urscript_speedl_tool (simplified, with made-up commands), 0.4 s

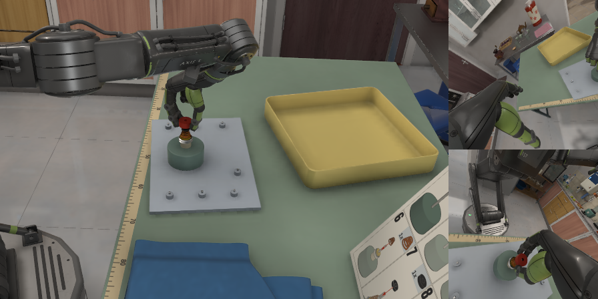R -58 568 873, 1 100 -1, -82 2 58, 21, tips 15 27 124, 24 62 126, 6 63 125, -10 41 64, -21 39 58. L -243 354 1132, 0 100 0, -93 0 -36, 96, tips 15 12 123, 21 -106 124, 4 -106 125, -13 -107 122, -28 -104 102. Base. Camera 674, 2 59 81, 100 -4 0

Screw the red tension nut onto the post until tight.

right: speedl(in_tool([0.000, -0.005, -0.001, -0.01, 0.01, 2.02]), a=5)
right: rq_move(240)
right: set_thumb([0.000, 0.000, 0.000])
right: set_index([0.000, 0.000, 0.000])
right: set_middle([0.000, -0.003, -0.001])
right: set_ring([0.000, 0.001, -0.004])
right: set_little([0.001, 0.000, -0.007])
left: speedl(in_tool([0.001, 0.001, 0.000, 0.00, 0.00, 0.00]), a=5)
left: rq_move(0)
left: set_thumb([0.000, 0.000, 0.000])
left: set_index([0.000, 0.000, 0.000])
left: set_middle([0.000, 0.000, 0.000])
left: set_ring([0.000, 0.000, 0.000])
left: set_little([0.000, 0.000, 0.000])
set_base([0.000, 0.000, 0.000])
